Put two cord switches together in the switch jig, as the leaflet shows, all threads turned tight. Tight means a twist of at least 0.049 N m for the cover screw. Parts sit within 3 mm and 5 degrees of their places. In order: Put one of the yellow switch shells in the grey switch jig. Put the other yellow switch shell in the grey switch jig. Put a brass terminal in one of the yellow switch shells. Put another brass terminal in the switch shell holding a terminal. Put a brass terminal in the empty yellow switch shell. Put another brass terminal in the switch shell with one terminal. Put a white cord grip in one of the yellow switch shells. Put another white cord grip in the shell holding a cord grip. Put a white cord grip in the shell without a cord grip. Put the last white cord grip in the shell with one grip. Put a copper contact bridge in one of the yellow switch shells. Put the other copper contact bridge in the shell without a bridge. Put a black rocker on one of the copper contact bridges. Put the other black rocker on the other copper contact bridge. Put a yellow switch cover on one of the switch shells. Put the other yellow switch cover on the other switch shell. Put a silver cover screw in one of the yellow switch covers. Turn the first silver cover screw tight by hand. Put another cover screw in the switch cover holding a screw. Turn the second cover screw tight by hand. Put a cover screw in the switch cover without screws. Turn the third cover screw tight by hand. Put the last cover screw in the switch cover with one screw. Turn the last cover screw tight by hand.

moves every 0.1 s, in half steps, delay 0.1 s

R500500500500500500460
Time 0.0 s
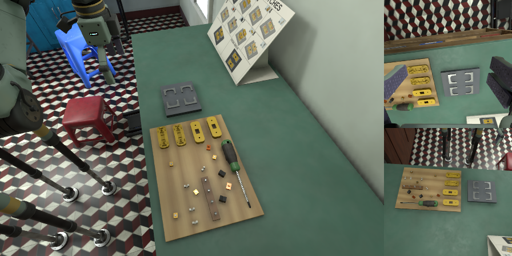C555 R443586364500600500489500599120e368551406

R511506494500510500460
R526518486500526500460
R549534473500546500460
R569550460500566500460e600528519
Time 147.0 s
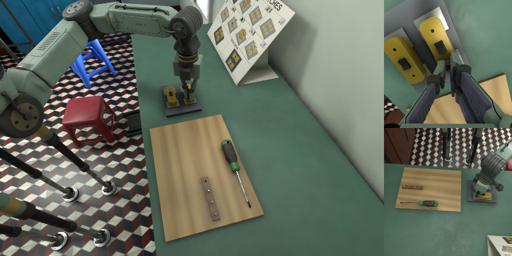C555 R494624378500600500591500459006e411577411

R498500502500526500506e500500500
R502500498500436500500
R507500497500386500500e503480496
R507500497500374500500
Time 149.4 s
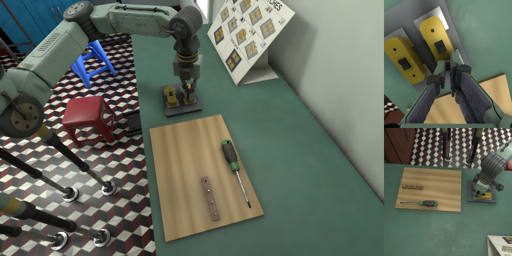C555 R494624378500600500591500459006e411577411

R498500502500528500506
R502500498500440500500e502492498
R507500497500386500500
R507500497500372500500e505476495
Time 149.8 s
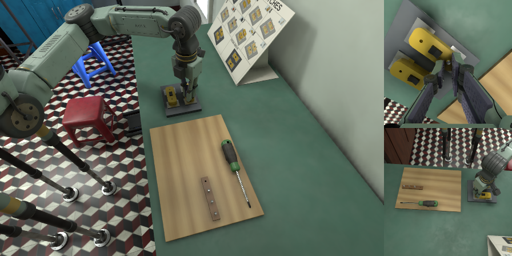C555 R494624378500600500590500457012e411576411

R506502499500374500500
R506500501500392500488e499474496
R502500500500468500500
R498498500500552500500
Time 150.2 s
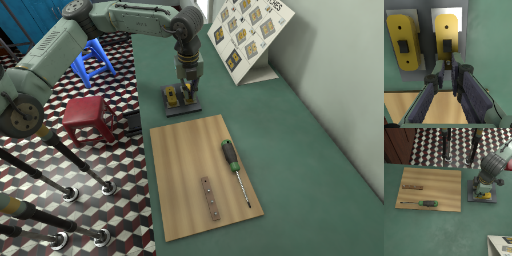C555 R495624378500600500594500534007e411572410

R494500499500604500500e499520504
R494500501500614500500
R493500503500614500500e497518504
R495500503500606500500
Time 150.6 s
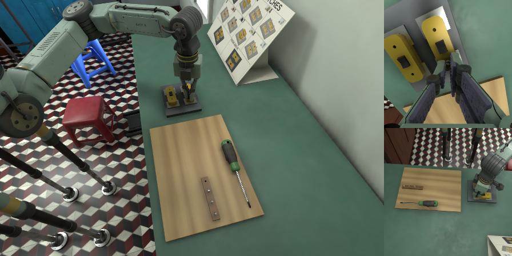C555 R494624378500600500594500466006e411577411

R498500502500568500500
hold
hold
R500500500500500500500
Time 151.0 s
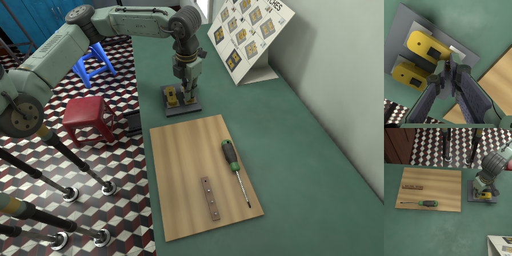C555 R493624378500600500573500432006e411579412

hold
R500500500500492500510
R500500498500456500506e500486498
R505498497500414500500
R504498499500392500500e505478495
